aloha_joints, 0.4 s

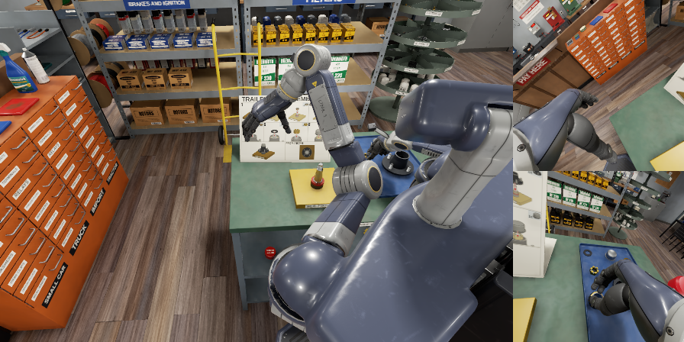R joints 101 87 -96 116 49 -64 89, 410 -465 109, 25 15 -96, 52 -86 0, 10, tips 15 34 124, 24 58 126, 6 59 125, -10 40 66, -21 39 60. L joints -63 97 39 65 -99 -114 43, 484 5 376, 2 -10 -99, -56 -82 7, 96, tips 15 12 123, 21 -106 124, 4 -106 125, -13 -107 122, -28 -104 102. Torso joints 579. Base. Camera -29 370 813, 61 -39 -69, -55 -84 -2
[-1.094, 1.692, 0.682, 1.128, -1.724, -1.992, 0.757, 1.00, 0.015, 0.012, 0.123, 0.021, -0.106, 0.124, 0.004, -0.106, 0.125, -0.013, -0.107, 0.122, -0.028, -0.104, 0.102, 1.767, 1.512, -1.682, 2.022, 0.853, -1.110, 1.559, 0.10, 0.015, 0.034, 0.124, 0.024, 0.058, 0.126, 0.006, 0.059, 0.125, -0.010, 0.040, 0.066, -0.021, 0.039, 0.060, 0.579, 0.000, 0.000, 0.000]

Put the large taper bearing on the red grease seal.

[-1.094, 1.692, 0.682, 1.128, -1.724, -1.992, 0.757, 1.00, 0.015, 0.012, 0.123, 0.021, -0.106, 0.124, 0.004, -0.106, 0.125, -0.013, -0.107, 0.122, -0.028, -0.104, 0.102, 1.768, 1.513, -1.680, 2.021, 0.856, -1.110, 1.557, 0.00, 0.015, 0.042, 0.125, 0.024, 0.051, 0.126, 0.006, 0.051, 0.125, -0.010, 0.040, 0.066, -0.021, 0.039, 0.060, 0.579, 0.000, 0.000, 0.000]
